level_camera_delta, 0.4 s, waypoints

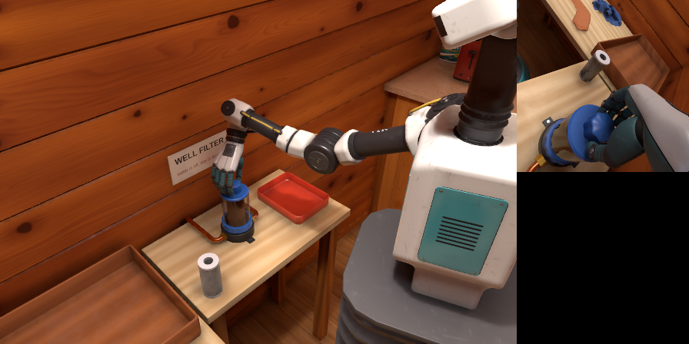R -103 763 998, -1 100 1, -41 0 -91, 43, tips 17 18 124, 22 77 125, 4 76 125, -12 74 122, -27 75 110. Base. Camera 956, -2 58 81, 100 4 0

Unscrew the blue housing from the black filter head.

R501500499499580499516t498492500i499506500m500507500r500510500l500509500 B500500500
